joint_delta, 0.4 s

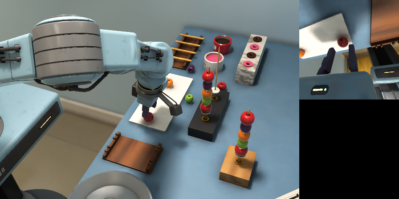R joints 4 64 57 112 -78 60 -103, 421 274 59, -15 1 -99, -8 -100 0, 36. Torso joints 532. Camera 739 -334 740, -33 66 -68, 91 40 -5

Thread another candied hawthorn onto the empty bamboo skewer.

R483525473499475470535500
